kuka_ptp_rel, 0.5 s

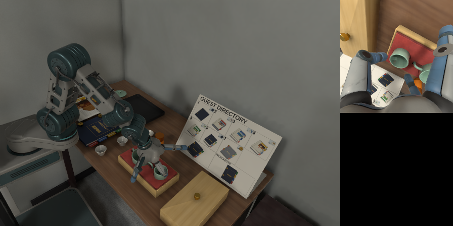R joints 48 16 15 126 -19 20 -127, 434 -424 889, 40 -13 -91, 30 95 0, 70, tips 0 -44 158, 123 0 138, 0 45 158, -124 0 138. Torso joints 568. Base. Camera -27 -922 1651, 57 58 -59, 75 -66 7

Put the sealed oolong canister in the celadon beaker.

PTP_REL {A1 -0.66, A2 0.18, A3 -1.91, A4 1.51, A5 0.53, A6 -0.93, A7 0.47}
GRIP(64.8)
SET_thumb({thumb_x 0.0, thumb_y 2.9, thumb_z -1.0})
SET_middle({middle_x 0.0, middle_y -3.9, middle_z -1.1})
